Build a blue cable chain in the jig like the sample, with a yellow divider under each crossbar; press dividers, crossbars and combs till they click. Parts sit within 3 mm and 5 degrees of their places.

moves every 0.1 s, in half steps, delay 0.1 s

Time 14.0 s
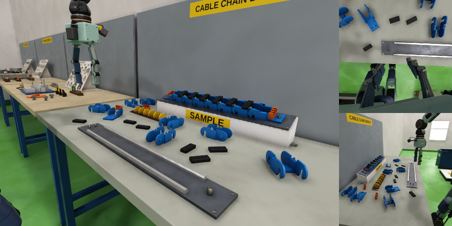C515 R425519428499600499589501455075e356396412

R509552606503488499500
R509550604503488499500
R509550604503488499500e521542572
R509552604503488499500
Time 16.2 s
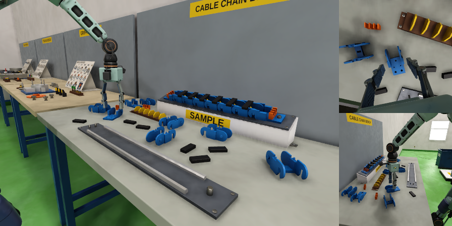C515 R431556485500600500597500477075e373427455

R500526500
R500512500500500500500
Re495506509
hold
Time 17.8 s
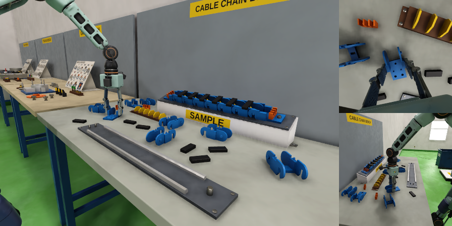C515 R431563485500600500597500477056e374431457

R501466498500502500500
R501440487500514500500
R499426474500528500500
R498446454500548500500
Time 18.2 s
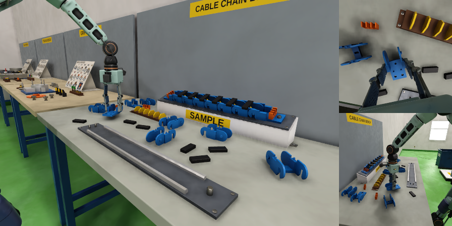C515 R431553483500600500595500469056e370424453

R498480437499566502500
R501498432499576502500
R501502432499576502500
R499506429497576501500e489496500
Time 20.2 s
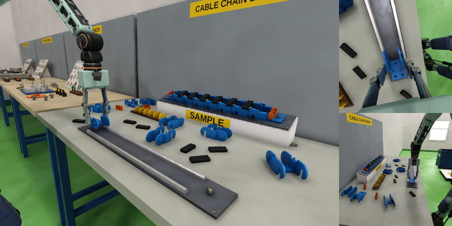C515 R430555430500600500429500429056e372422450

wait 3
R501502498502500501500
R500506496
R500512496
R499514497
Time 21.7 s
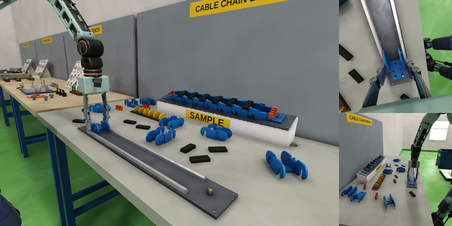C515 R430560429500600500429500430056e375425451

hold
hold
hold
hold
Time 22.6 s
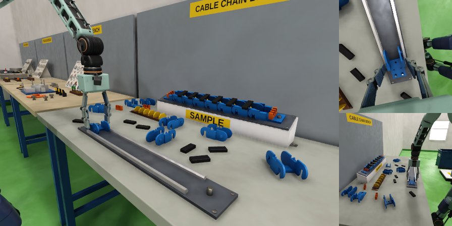C515 R430557429500600501429501429069e374422450

R473464582498486499500e435490520
R468486601497482501500e439506530
R463498614499480502500e445512532
R463500614500480500500
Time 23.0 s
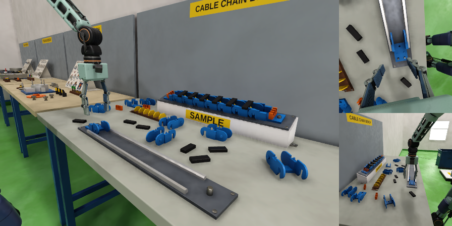C515 R425549445500600501436500423076e361419453

R461498613500480500500
R461498612500482500500
R462500610500482500500
R463500612503480499500
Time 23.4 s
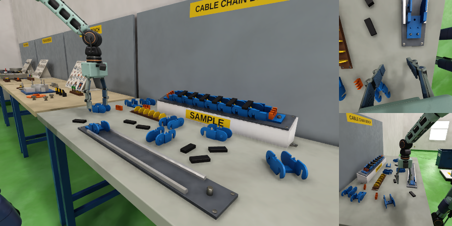C515 R416549473500600500449499414076e348424460

R463498614502480501500e467528526
R465498609502482501500
R465502602502482501500
R469506593503484499500
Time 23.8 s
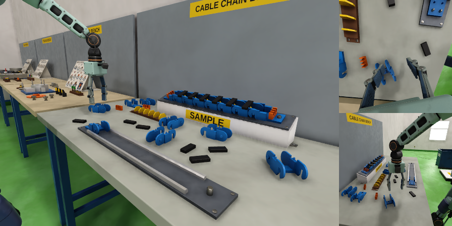C515 R410549495500600500461499408076e343429465

R478514562501490498500
R488520536500494500500
R497514514
hold
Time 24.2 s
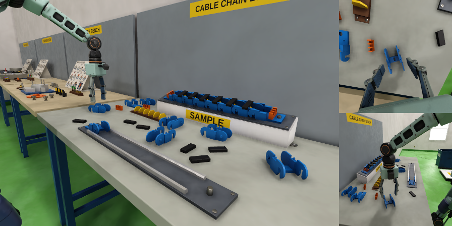C515 R405551510500600499469499405076e341435469

hold
hold
hold
R503510499
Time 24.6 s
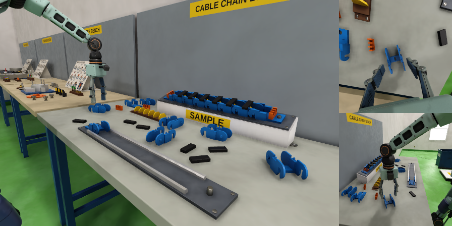C515 R405552510500600499469499405076e341436469

R504520500
R504536500
R503544499502502501490
R501540498
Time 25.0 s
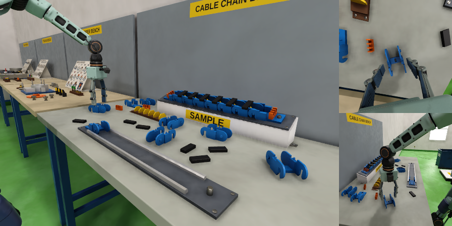C515 R405556510500600500469500405076e343438470

R502524501500500500500
R500512500
hold
hold
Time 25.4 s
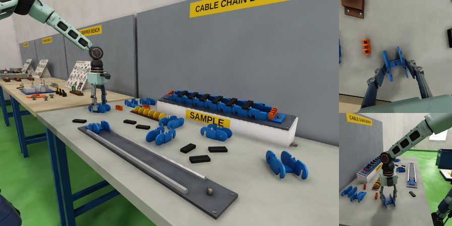C515 R406562509499600500469499405066e344441472

R500498500500500500460
R500500500500500500460
R500500500500500500460
R500500500500500500460
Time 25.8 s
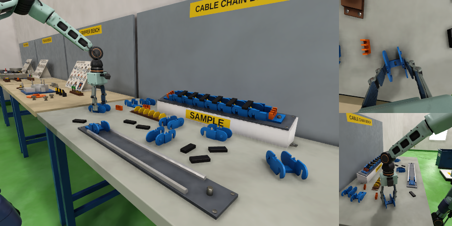C515 R406562509499600500469500405057e344441472

R500500500500500500490
R500500500500500500490
R500500500500500500490
hold
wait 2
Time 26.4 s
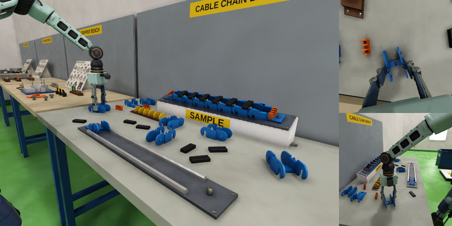C515 R406562509499600500469499405056e344441472

hold
R500482500e490494498
R501462496
R509438478500504500500
R520426452500508500500
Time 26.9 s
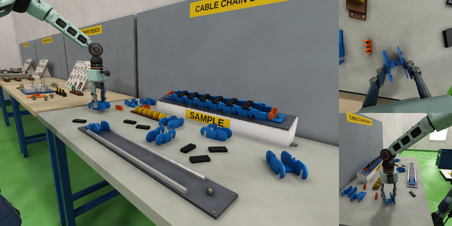C515 R406557509500600500468500405056e343439471

R533444419502512501500
R542476396499514502500
R547494389499516502500e529472475
R548498386498516499500
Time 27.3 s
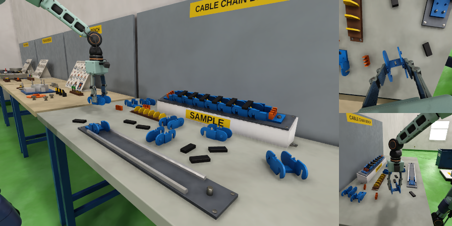C515 R415547487499600501458501409056e347426462

R546498387498516499500
R548498386497516501500
R548498386499518502500
R547498389500518500500e545490477
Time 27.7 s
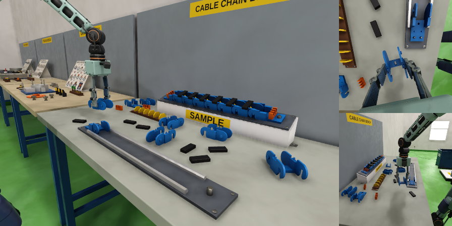C515 R425547462499600501447500415056e357421455

R548498386498516499500e547494477
R549498384498516499500e555496474
R547498389500516500500e556498472
R547498388500516500500e560502472
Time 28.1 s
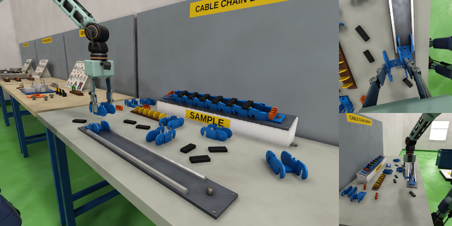C515 R434546437499600502437501422056e368420450

R543502394500516500500
R537508409498514499500
R523514440498508499500
R511518472498504499500
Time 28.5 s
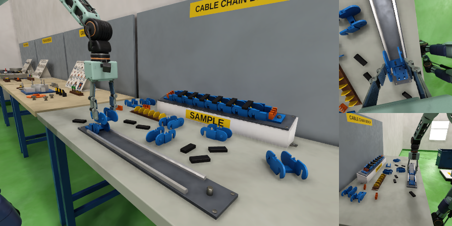C515 R442547419499600502430501429056e378421445

R504512491
hold
hold
hold
hold
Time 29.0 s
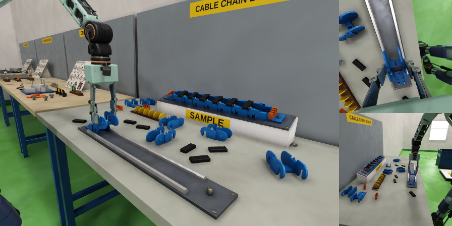C515 R442549417499600501429500429056e381422444

R501502503
R501508503498500499500
R501518503
R499526502498500499500
R500530500
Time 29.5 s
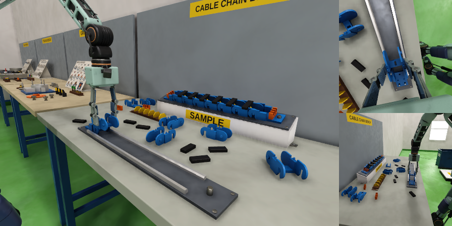C515 R442553417499600500429500429056e383424445

R500532500
R500528500
R500522500
R500514500
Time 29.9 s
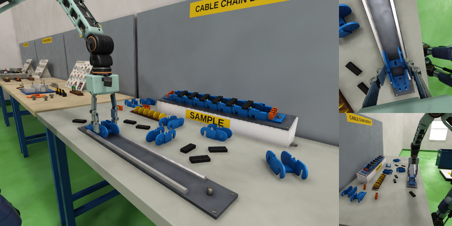C515 R442559417499600500429499429056e385427446

R500508500
hold
hold
R500502500500500500512
hold
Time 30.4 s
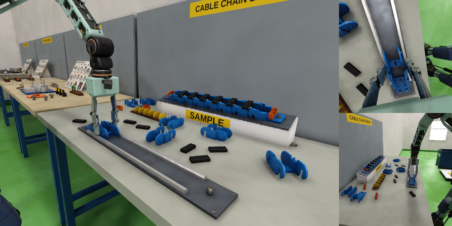C515 R442560417499600500429499429056e387428446

hold
hold
hold
hold
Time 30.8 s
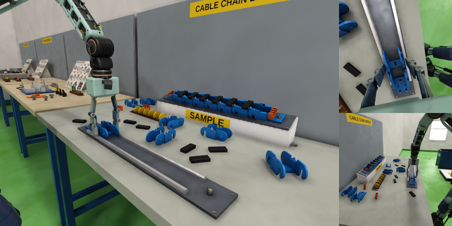C515 R442560417499600500429499429069e387428446

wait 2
R500478500
R500456500e475480499
R498448499e470476499
R500452500
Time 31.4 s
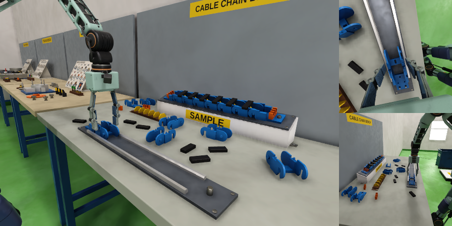C515 R442554417500600500429500429069e384426445

R501472498
R500492500
hold
hold
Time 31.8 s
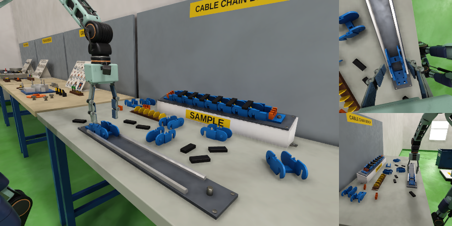C515 R442549417499600500429500429069e381422445

B501500499
B509500495
B523500488
B538500481
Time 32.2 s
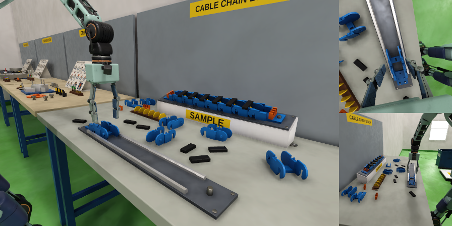C515 R444549418500600500428500430069e382423446

B549500475
B555499471
B554499471
B547500475
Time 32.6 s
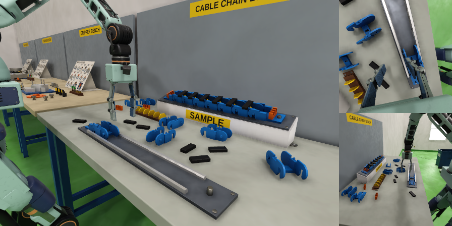C515 R462549427499600500423500437069e403423461

B536500481
B522500488
hold
hold
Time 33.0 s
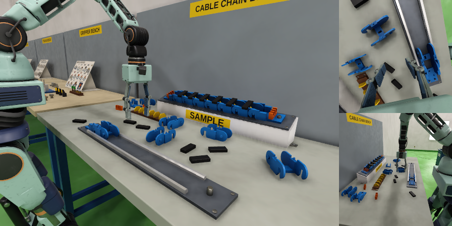C515 R470549431499600500420499440069e412423467

hold
hold
hold
hold
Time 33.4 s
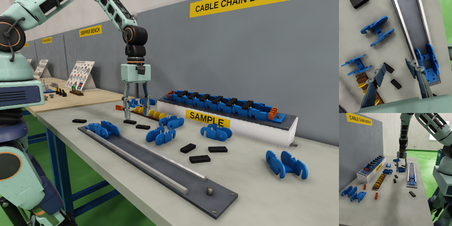C515 R469549430499600500420500440069e412423466

R500482500500500500507
R499460504
R498428516
R498410534
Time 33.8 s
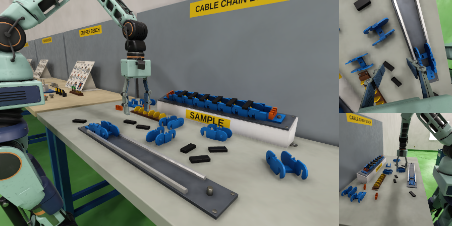C515 R469543431499600500420500440076e410420466

R496428571500498500500
R496458604e446496537
R496482622500498502500e456514547
R495496628500498502500
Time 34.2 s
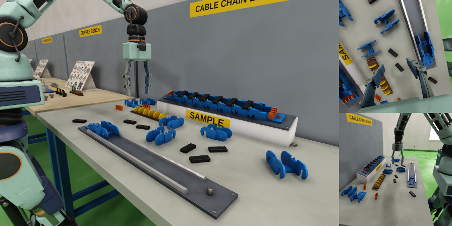C515 R469530448500600500421500439076e397415469

R495500628
R495500626500498500500
R495500626502496500500
R496500624
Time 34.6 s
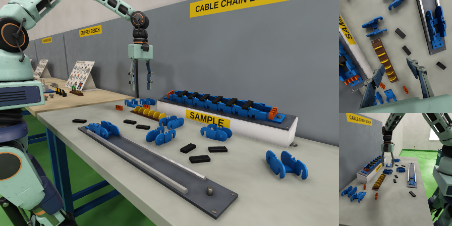C515 R468529476499600499422499438076e390420479

R496500624502498500500e485536540
R495500626500498498500
R495500628500496498500
R496500624
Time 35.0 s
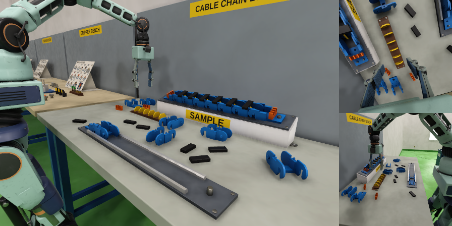C515 R468529504500600499423499436076e387428487

R498500625
R497500627502498499500
R495500626
R496502622504498501500
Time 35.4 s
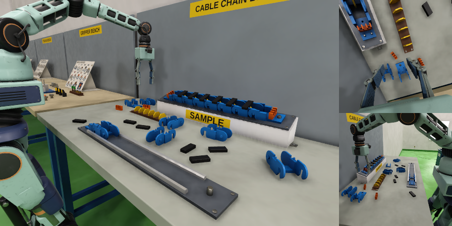C515 R467529531500600499424499435076e389438494

R498524615504498501500
R501552595502498499500
R501582564
R502598535
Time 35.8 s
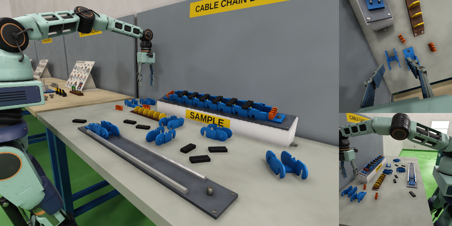C515 R466537554500600498425499434076e398455498

R503580513e506546510
R503550505e498526508
R502522500e497508503
Re498500501
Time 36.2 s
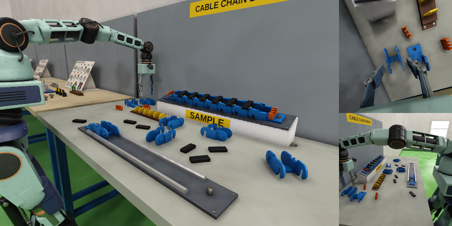C515 R466552557500600499425500434076e401467500

hold
hold
hold
R504510501
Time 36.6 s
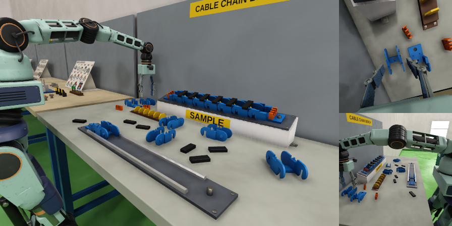C515 R467552557500600500425500434076e401467500

R505520503
R508536502
R506546501501500502490
R502540500
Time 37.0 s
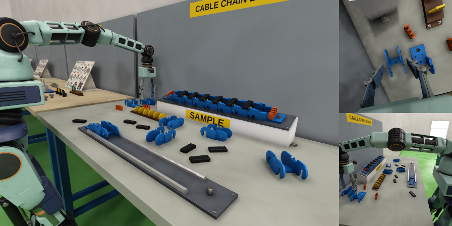C515 R468559557499600500425499434073e404472499

R502526500
R498512501
hold
hold
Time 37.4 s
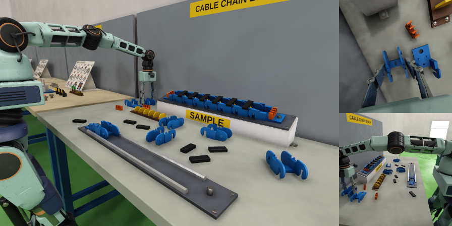C515 R468563557499600500425499434066e404474499

R500498500500500500460
R500498500500500500460
R502500500500500500460
R500500500500500500460
R500500500500500500490
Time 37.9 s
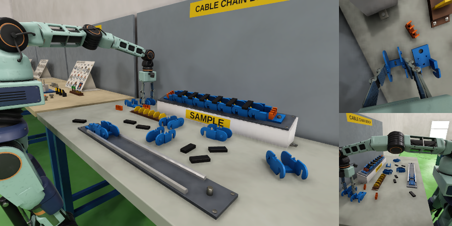C515 R468562557499600500425499434057e404474499

R500500500500500500490
R500500500500500500490
hold
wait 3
R500482500
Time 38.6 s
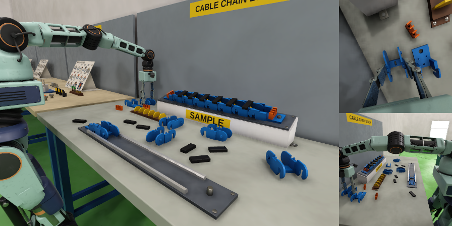C515 R468562557499600500425499434056e404474499

R500460500
R500426500
R500398498
R499378494
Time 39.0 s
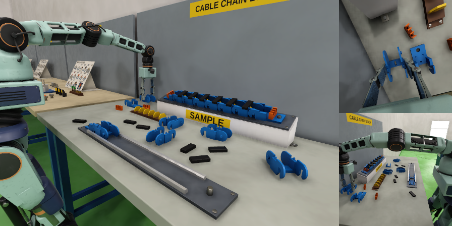C515 R468551557499600501425500434056e403465499

R499378485498500500500
R497386470e478438491
R497396452
R493440426
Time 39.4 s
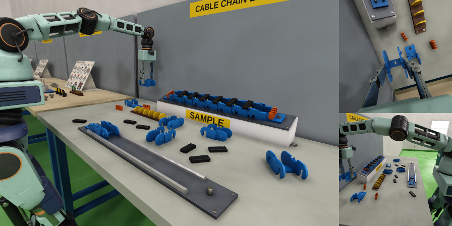C515 R468528554500600500425500434056e400454497

R493486406
R491512391498498500500
R491520381
R491522381
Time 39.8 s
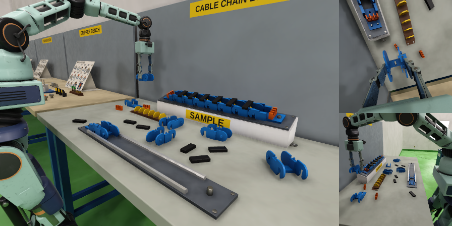C515 R465522532500600501426501433056e386434492

R492524375498498501500e477456476
R492522377
R491522379
R491522379
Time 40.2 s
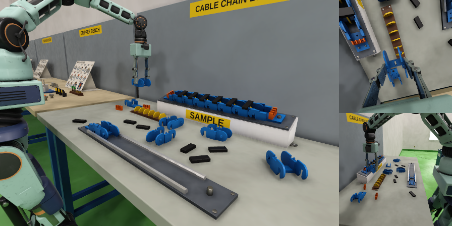C515 R463527504499600501426500433056e383424485

R491522379498498500500
R491522379
R492522377498498501500e516478469
R492522377e521482470
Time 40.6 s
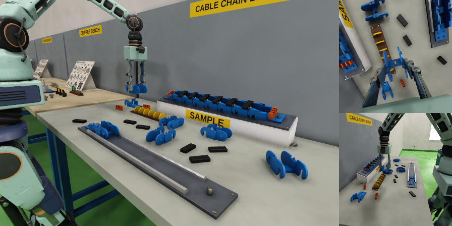C515 R461532478500600501427500432056e385417477

R491522381e526482467
R491520379498498500500e531482464
R492520377
R492522377
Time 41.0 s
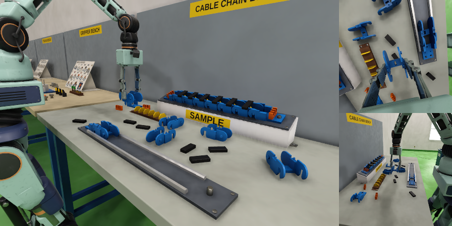C515 R459536454499600501428500431056e390413471

R492524377
R492522377498498500500
R492522377
R491524387e555508457
